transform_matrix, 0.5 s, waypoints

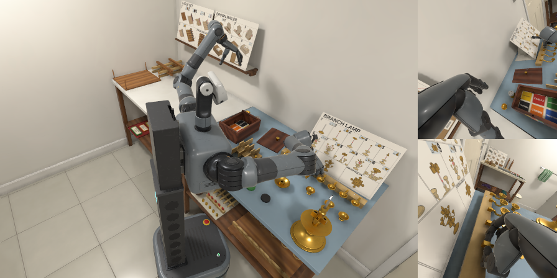R 678 -79 32, 23 6 -97, 13 -99 -3, 0, tips 18 34 107, 25 55 108, 6 44 71, -13 40 62. L 398 548 425, 1 0 -100, -98 20 -1, 96, tips 17 13 122, 29 -106 123, 6 -107 125, -18 -107 121. Base. Camera -199 -720 966, 28 72 -63, 95 -32 5
right matrix: 0.964 0.131 0.230 0.678 0.120 -0.991 0.062 -0.079 0.236 -0.032 -0.971 0.032; gripper: 0.000; thumb: 0.018 0.034 0.107; index: 0.025 0.055 0.108; middle: 0.006 0.044 0.071; ring: -0.013 0.040 0.062
left matrix: -0.198 -0.980 0.006 0.398 -0.980 0.198 -0.002 0.548 0.001 -0.006 -1.000 0.425; gripper: 0.096; thumb: 0.017 0.013 0.122; index: 0.029 -0.106 0.123; middle: 0.006 -0.107 0.125; ring: -0.018 -0.107 0.121
base: 0.000 0.000 0.000

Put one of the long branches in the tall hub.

right matrix: 0.964 0.132 0.229 0.676 0.121 -0.991 0.063 -0.079 0.235 -0.033 -0.971 0.049; thumb: 0.021 0.053 0.097; index: 0.024 0.038 0.097; middle: 0.006 0.044 0.066; ring: -0.013 0.041 0.057
left matrix: -0.198 -0.980 0.003 0.399 -0.980 0.198 -0.002 0.548 0.001 -0.003 -1.000 0.424
